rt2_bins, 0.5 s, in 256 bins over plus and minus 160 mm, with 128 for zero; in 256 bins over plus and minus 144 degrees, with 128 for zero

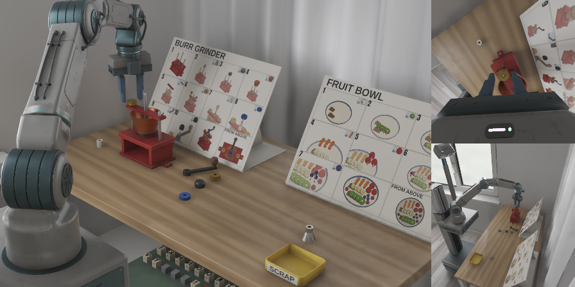R 596 380 169, 0 0 -100, 93 -36 0, 37. Camera -546 -1069 858, 65 64 -41, 70 -71 1

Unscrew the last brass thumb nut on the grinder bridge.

0 128 128 121 128 128 128 169
